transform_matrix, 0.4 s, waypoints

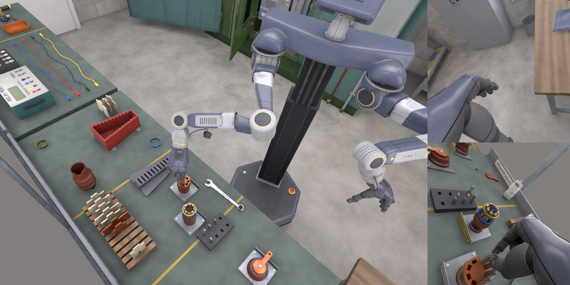R 535 -351 139, 6 2 -100, 94 34 7, 0, tips 16 37 124, 17 53 126, 6 45 63, -10 43 56, -22 41 51. L 410 308 250, 11 -5 -99, 23 -97 7, 96, tips 15 12 123, 21 -106 124, 4 -106 125, -13 -107 122, -28 -104 102. Base. Camera 1002 -67 1051, -59 -21 -78, -40 91 6
right matrix: -0.341 0.938 0.062 0.535 0.940 0.340 0.023 -0.351 0.000 0.066 -0.998 0.139; gripper: 0.000; thumb: 0.016 0.037 0.124; index: 0.017 0.053 0.126; middle: 0.006 0.045 0.063; ring: -0.010 0.043 0.056; little: -0.022 0.041 0.051
left matrix: 0.968 0.228 0.105 0.410 0.234 -0.971 -0.049 0.308 0.091 0.072 -0.993 0.250; gripper: 0.096; thumb: 0.015 0.012 0.123; index: 0.021 -0.106 0.124; middle: 0.004 -0.106 0.125; ring: -0.013 -0.107 0.122; little: -0.028 -0.104 0.102
base: 0.000 0.000 0.000

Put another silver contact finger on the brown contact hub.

right matrix: -0.362 0.923 0.127 0.533 0.932 0.362 0.026 -0.352 -0.022 0.128 -0.992 0.136; thumb: 0.017 0.049 0.120; index: 0.018 0.042 0.122; ring: -0.010 0.042 0.056; little: -0.021 0.041 0.051
left matrix: 0.968 0.229 0.106 0.410 0.235 -0.971 -0.048 0.308 0.092 0.071 -0.993 0.250
